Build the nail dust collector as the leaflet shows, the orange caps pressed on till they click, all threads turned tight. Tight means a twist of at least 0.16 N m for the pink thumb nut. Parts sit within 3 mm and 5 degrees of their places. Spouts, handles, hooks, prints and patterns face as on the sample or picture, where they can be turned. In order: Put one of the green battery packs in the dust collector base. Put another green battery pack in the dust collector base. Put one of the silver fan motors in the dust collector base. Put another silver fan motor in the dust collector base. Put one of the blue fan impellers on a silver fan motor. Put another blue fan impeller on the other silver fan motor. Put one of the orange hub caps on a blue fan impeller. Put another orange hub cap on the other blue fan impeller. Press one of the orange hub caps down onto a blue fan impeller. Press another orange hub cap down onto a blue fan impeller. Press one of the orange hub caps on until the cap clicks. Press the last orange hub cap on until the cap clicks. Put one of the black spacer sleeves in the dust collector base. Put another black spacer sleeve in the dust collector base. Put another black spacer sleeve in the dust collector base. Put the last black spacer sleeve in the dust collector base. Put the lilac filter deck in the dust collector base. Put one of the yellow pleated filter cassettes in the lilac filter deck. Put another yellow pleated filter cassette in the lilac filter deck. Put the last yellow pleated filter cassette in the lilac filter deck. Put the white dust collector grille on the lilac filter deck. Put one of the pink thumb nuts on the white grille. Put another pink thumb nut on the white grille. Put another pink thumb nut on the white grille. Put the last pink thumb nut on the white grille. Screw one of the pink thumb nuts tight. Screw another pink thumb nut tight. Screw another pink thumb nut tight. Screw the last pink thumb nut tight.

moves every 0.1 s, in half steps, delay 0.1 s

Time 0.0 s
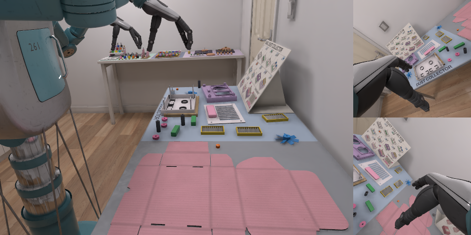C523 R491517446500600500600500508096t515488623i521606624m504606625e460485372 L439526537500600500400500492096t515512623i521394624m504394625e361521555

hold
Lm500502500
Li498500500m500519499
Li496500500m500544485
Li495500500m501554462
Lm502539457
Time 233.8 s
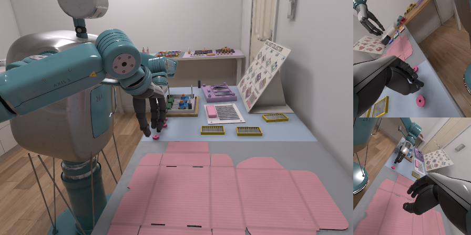C523 R480558389500600500544500590026t515526624i524567626m506567625e407528345 L475590469500600500496500600012t515468625i524440626m506440626e483556563

Lt501500499i500502499m500504499
Lt501494498i499504498m500502498
Lt501490497i499505498m500502498
L500486500
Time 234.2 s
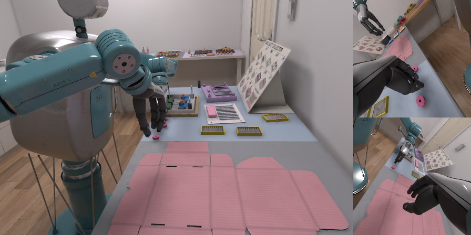C523 R480558389500600500544500590026t515526624i524567626m506567625e407528345 L475589469500600500496500600009t515468625i524443626m506444625e483556563

L500460500500498500500
L500430500t501492498
L499406502500498500500
L502404520500498500500e515438507
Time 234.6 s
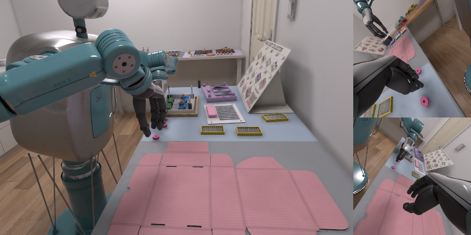C523 R480558389500600500544500590026t515526624i524567626m506567625e407528345 L475582469500600500495500600008t515466625i525443626m507443625e485552562

L503420552500496500500e499446542
R501500503 L507446583e478466576
L508476600500498500500e457486598
L510494608502498501500
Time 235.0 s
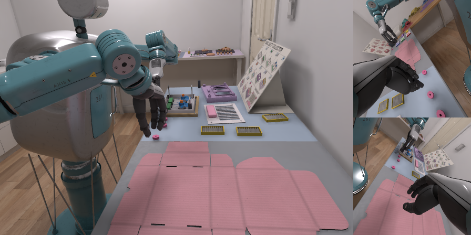C523 R480558389500600501544500590026t515526624i524567626m506567625e407528345 L476565479500600500492500600008t515466625i525443626m507443625e484541570

L509500610502496501500
L509500610
L510500611500498500500
L510500611502496501500
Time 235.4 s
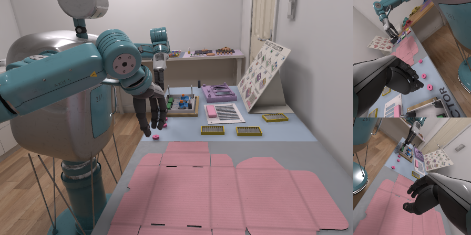C523 R480558389500600501544500590026t515526624i524567626m506567625e407528345 L478564501500600500490500600008t515466625i525443626m507443625e469540593

L509500610502496501500
L509500610502496501500
L510500611500496500500
L510500611500496500500
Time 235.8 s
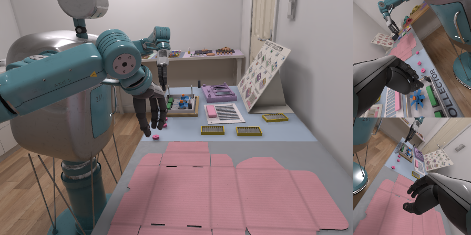C523 R480558389500600501544500590026t515526624i524567626m506567625e407528345 L480564525500600500488500599008t515466625i525443626m507443625e446535609

L510500611502496501500
L508500607502496501500
L508500600
L508506581503498499500e456480503
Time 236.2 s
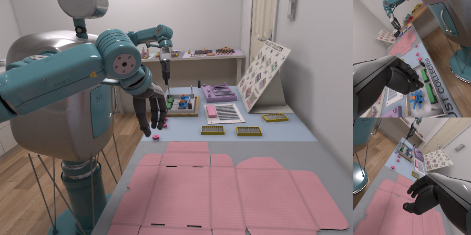C523 R480558389500600501544500590026t515526624i524567626m506567625e407528345 L481563548500600499485501599008t515466625i525443626m507443625e425524615

L506518551503498499500e476494501
L501520524t502492498i498506498
hold
L502502501
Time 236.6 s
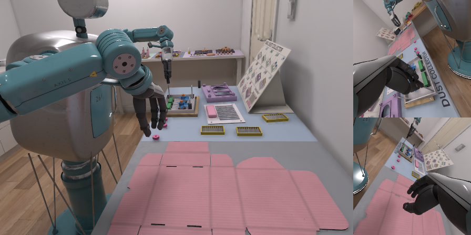C523 R480558389500600500544500590026t515526624i524567626m506567625e407528345 L482566560500600500483500599008t515466625i524443626m507443625e418521616

hold
L500500500
hold
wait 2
L502502501497500505500
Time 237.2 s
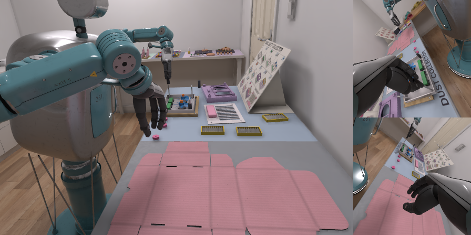C523 R480558389500600500544500590026t515526624i524567626m506567625e407528345 L482566561500600500483500599008t515466625i524443626m507443625e418521616

L503504502495500508500
L503506499495500508500
L502508501497500505500
L500510500498500503500
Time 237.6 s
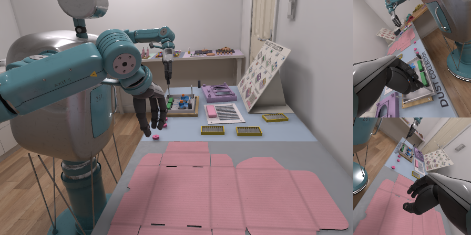C523 R480558389500600500544500590026t515526624i524567626m506567625e407528345 L483567561496600497483502599008t515466625i524443626m507443625e420522616

L500510500
hold
L500502500
hold
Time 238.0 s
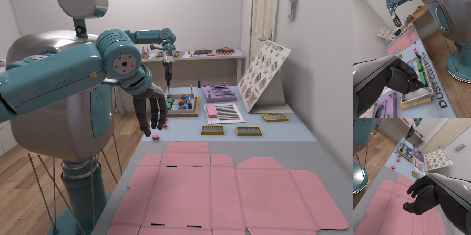C523 R480558389500600500544500590026t515526624i524567626m506567625e407528345 L483569561494600496483503599008t515466625i524443626m507443625e420522616

hold
Lm500501500
hold
hold
L500510500
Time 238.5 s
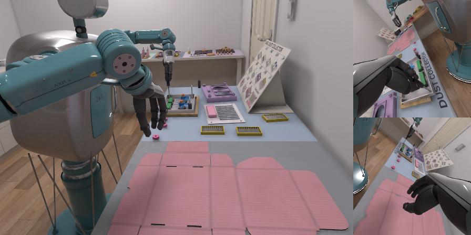C523 R480558389500600500544500590026t515526624i524567626m506567625e407528345 L483569561494600496483503599008t515466625i524443626m507443626e420522616

L500522500
L500534500
L502542501
L500550500
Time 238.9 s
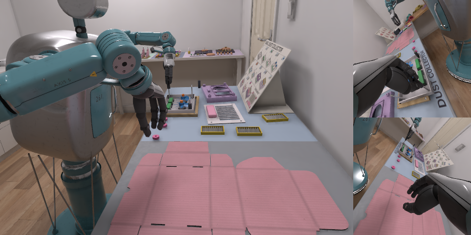C523 R480558389500600500544500590026t515526624i524567626m506567625e407528345 L483574561494600497483502599008t515466625i524443626m507443626e420522616

L500548500
L500542500
L500538500
L500530500
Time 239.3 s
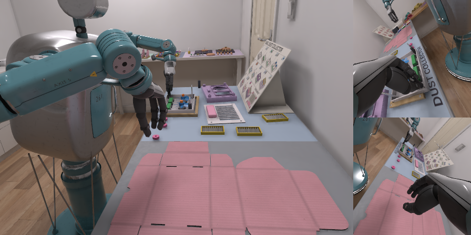C523 R480558389500600500544500590026t515526624i524567626m506567625e407528345 L483584561494600496484503599008t515466625i524443626m507443626e422523616

L500522500
L500512500
hold
hold
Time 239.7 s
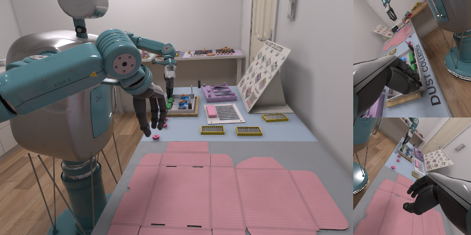C523 R480558389500600500544500590026t515526624i524567626m506567625e407528345 L483588561494600496483503599008t515466625i524443626m507443626e422524615

hold
Lt501496499i500503499
L500498500t501500500i500501500m500501500
Lt500501500i500499500m500499500
Lt500502500i499498500m500498500
Lt500502500i499498500m500497500
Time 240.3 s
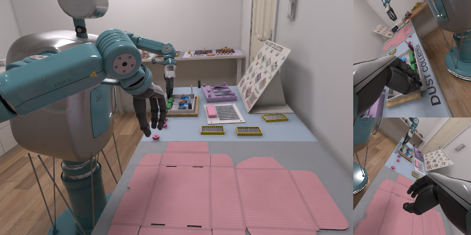C523 R480558389500600500544500590026t515526624i524567626m506567625e407528345 L483588561494600496483503599010t515468625i524442627m507443626e422524616

Lt500503500i500497500m500497500
Lt500507499i500491499m500492499
Lt500505500i500492499
Lt500503500i500495499
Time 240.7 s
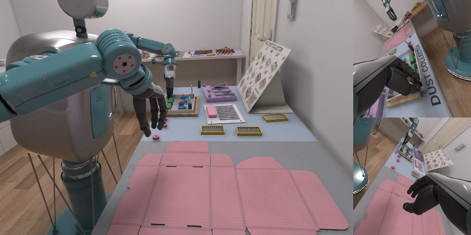C523 R480558389500600500544500590026t515526624i524567626m506567625e407528345 L483588561494600496483503599019t515471625i524437626m507438626e422524616

hold
L500494500
L500472500500496500500t501499500
L502446501501492498500t501501500i500499500m500498500
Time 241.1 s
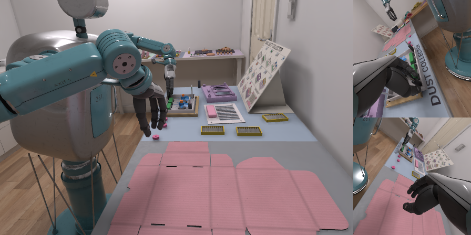C523 R480558389500600500544500590026t515526624i524567626m506567625e407528345 L483587561494600496483503599027t515475625i524432625m507433625e422524616

L504420505501486498500
L510414514503480499500t500501500
L532440539501474498500
L552474564501472498500
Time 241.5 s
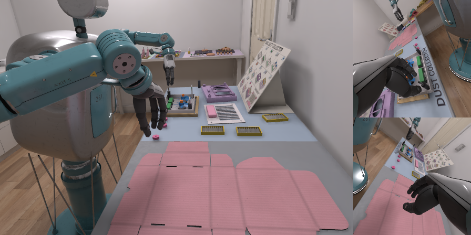C523 R480558389500600500544500590026t515526624i524567626m506567625e407528345 L484572562495600497474501597029t515475625i524432625m507431625e418520615

L564500578501474498500
L567514581501476498500
L566518580501476498500
L566520580503476499500
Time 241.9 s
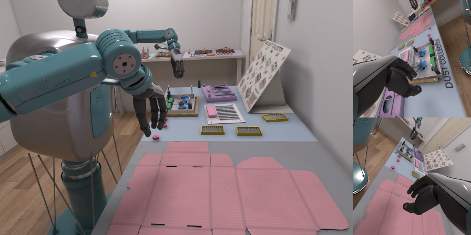C523 R480558389500600500544500590026t515526624i524567626m506567625e407528345 L496570577497600497456502590029t515475625i524431625m507431625e421522615

L567520581504472498500
L567520581504468498500
L566518580504466498500
L567518578504464498500
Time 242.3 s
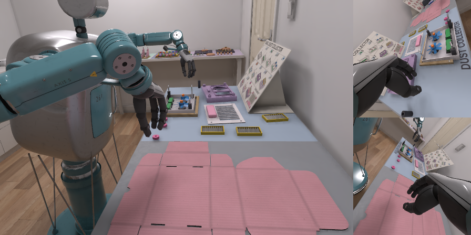C523 R480558389500600500544500590026t515526624i524567626m506567625e407528345 L510574594498600498439501579029t515475625i524431625m507431625e428527615

L563518576504466498500
L557518567504470498500
L539522546504480498500
L523526524504490498500
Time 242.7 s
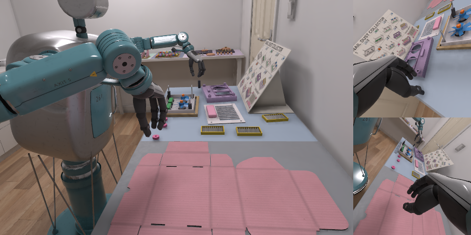C523 R480558389500600500544500590026t515526624i524567626m506567625e407528345 L523578610499600499422500562029t515475625i524431625m507431625e437533613

L508518510503496499500
hold
hold
L501500498
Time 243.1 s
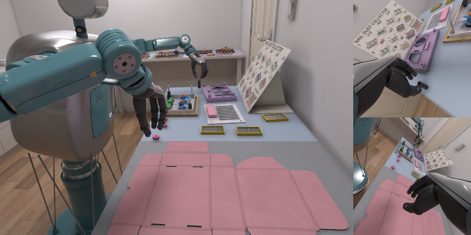C523 R480558389500600500544500590026t515526624i524567626m506567625e407528345 L526582613500600500419500558029t515475625i524431625m507431625e440535612

hold
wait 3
L500516500
L501532503
L501538503
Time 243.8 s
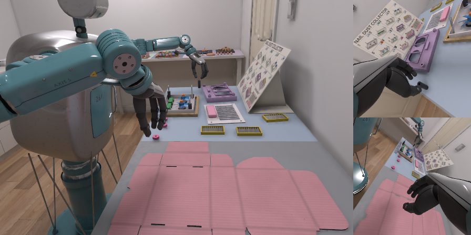C523 R480558389500600500544500590026t515526624i524567626m506567625e407528345 L526583613500600500419500558029t515475625i524431625m507431625e440535612

L500532500t500496500i500503500m500502500
L500520500t500494500i500505500m500504500
Li500505500m500504500
L500502500t500495500i500505500m500504500
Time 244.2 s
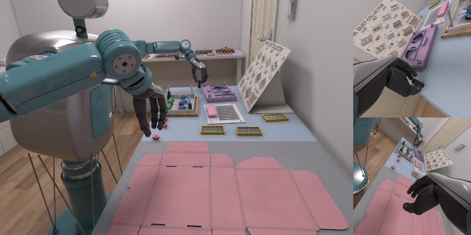C523 R480558389500600500544500590026t515526624i524567626m506567625e407528345 L526589613500600500419500558023t515472625i524434625m507433625e440537611

Lt500495500i500505500m500504500
Lt500495500i500505500m500504500
Lt500495500i500505500m500505500
Lt500495500i500505500m500505500
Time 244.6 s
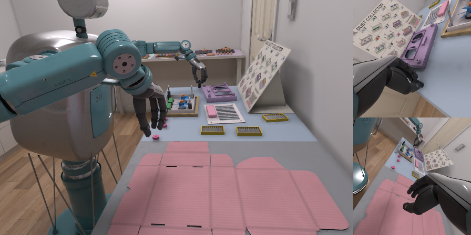C523 R480558389500600500544500590026t515526624i524567626m506567625e407528345 L526590613500600500419500558012t516466625i524440626m507438625e440537611

Lt500499499i500501499m499500500
Lt500494498i499502499m500501499
L493488503500502500500t500491497i499503499m500502499
L481464507500506500500t501492498m500503499
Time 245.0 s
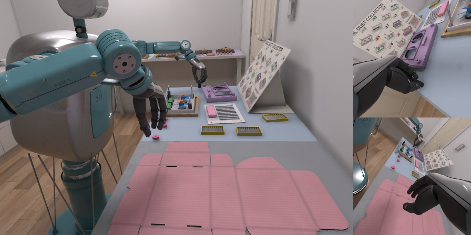C523 R480558389500600500544500590026t515526624i524567626m506567625e407528345 L526589613500600500419500558009t515465625i524442625m506440625e440537611

L464440515500512500500
L444426521500518500500t501494498i499504498
L429424526500524500500
L426424527500524500500
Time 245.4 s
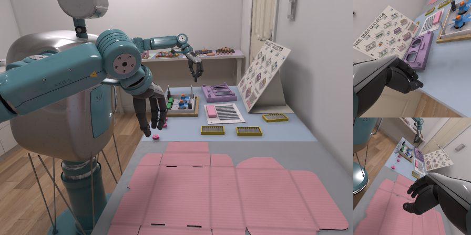C523 R480558389500600500544500590026t515526624i524567626m506567625e407528345 L519579616500600500424500565008t515464624i524442626m506440625e435532613

L438434522499520502500
L456452517499516502500
L472472511500510500500
L487488506
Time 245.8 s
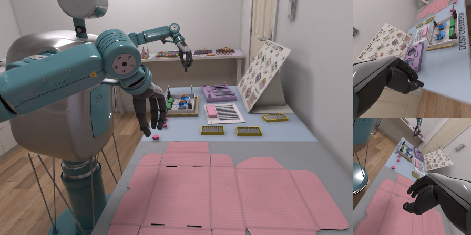C523 R480558389500600500544500590026t515526624i524567626m506567625e407528345 L506565621500600500434500575008t515464624i524442625m506440625e428526615

hold
L501502498499500502500
hold
L500500500 B500499500
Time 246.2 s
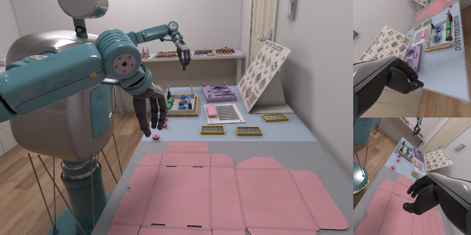C523 R480558389500600500544500590026t515526624i524567626m506567625e407528345 L504563622500600500435500576008t515464624i524442625m506440625e427525615

B501493500
B504482500
B507470500
R500502496500500500500 B510459499
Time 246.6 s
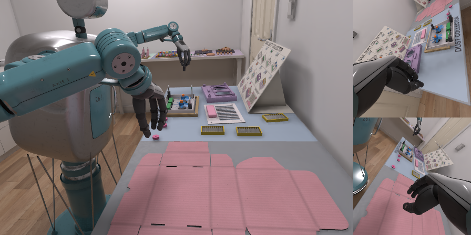C523 R480558386500600500544500590026t515526624i524567626m506567625e408528341 L504564619500600500435500576008t515464624i524442625m506440625e428525611

R499502497 B511450499
B512444499
B513441500
R501500498 B514440500
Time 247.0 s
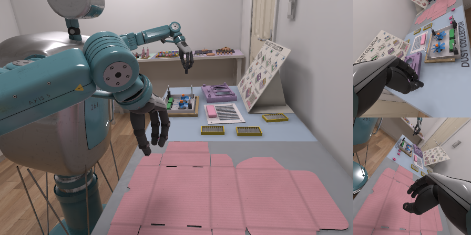C523 R483558364500600500544500590026t515526624i524567626m506567625e410528320 L507564596500600500436500576008t515464624i524442625m506440625e431525590

Lt502494498m500504498 B513442499
B512447499
B510454500
B508464500
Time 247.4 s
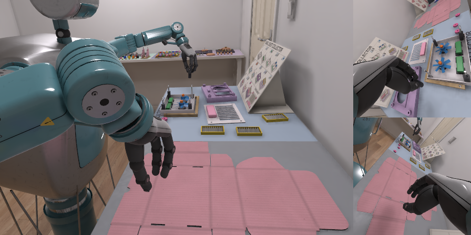C523 R486558337500600500544500590026t515526624i524567626m506567625e413528293 L511563569500600500436500577008t515464624i524442625m507440625e434525563

B506475499
B503487499
hold
hold
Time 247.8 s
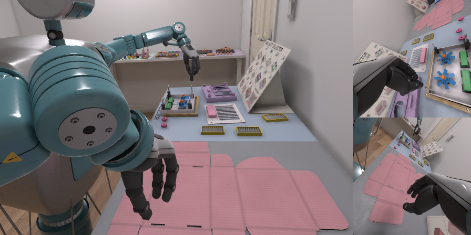C523 R487559324500600500544500590026t515526624i524567626m506567625e414528281 L512563557500600500436500577008t515464624i524442625m507441625e435525551

hold
hold
hold
hold
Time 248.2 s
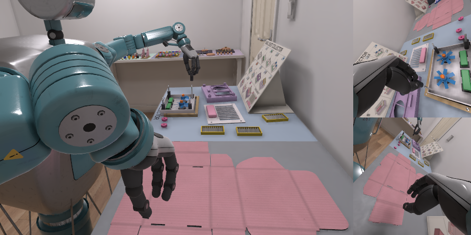C523 R487558325500600500544500590026t515526624i524567626m506567625e414528281 L512563557500600500436500577008t515464624i524442625m507441625e435525551

L501512503
L501522503
L501518503
hold
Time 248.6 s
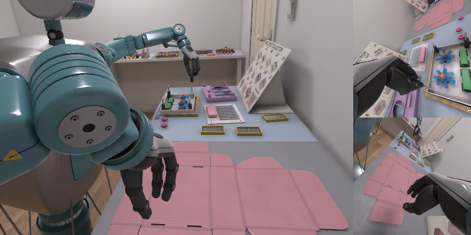C523 R487558325500600500544500590026t515526624i524567626m506567625e414528281 L512566558500600500436500577008t515464624i524442625m507441625e435525551

hold
hold
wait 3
L497502501497502498500
L496504502496500495500
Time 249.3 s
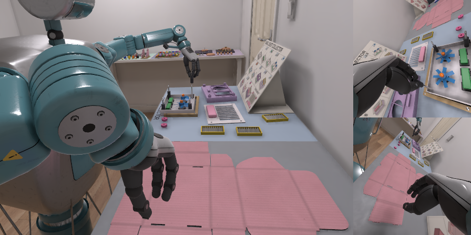C523 R487558325500600500544500590026t515526624i524567626m506567625e414528281 L512567558500600500436500577008t515464624i524442625m507441625e435525551

L496504502496500495500
L496504500496500495500
L497506501
L499508502498500499500
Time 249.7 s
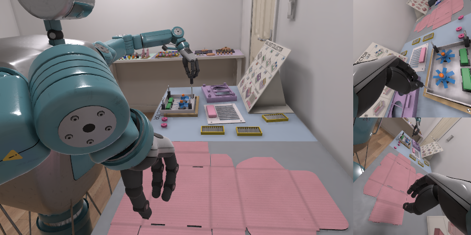C523 R487558325500600500544500590026t515526624i524567626m506567625e414528281 L512568558504600497436505577008t515464624i524442625m507441625e434524551

L500510500
L500510500
hold
hold
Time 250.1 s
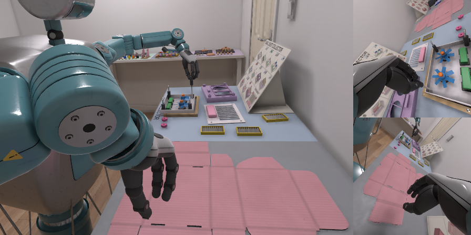C523 R487558325500600500544500590026t515526624i524567626m506567625e414528281 L511569558504600496436505577008t515464624i524442625m507441625e433524551

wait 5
L500510500
L500522500
L500536500
L500544500
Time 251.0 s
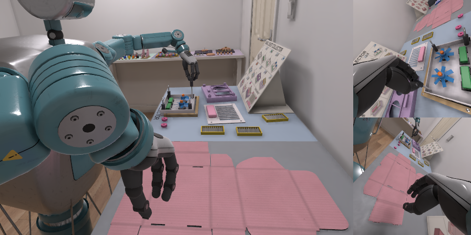C523 R487558325500600500544500590026t515526624i524567626m506567625e414528281 L511571558504600496436505577008t515464624i524442625m507441625e433524551

L500548500
L500548500
L500544500
L500538500
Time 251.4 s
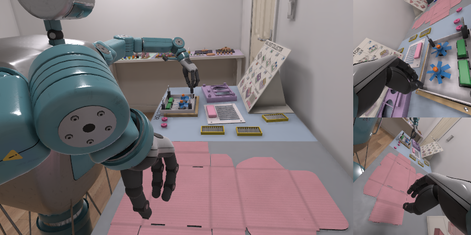C523 R487558325500600500544500590026t515526624i524567626m506567625e414528281 L512581558504600496436505577008t515464624i524442625m507441625e434525551

L500528500
L500522500
L500512500
hold
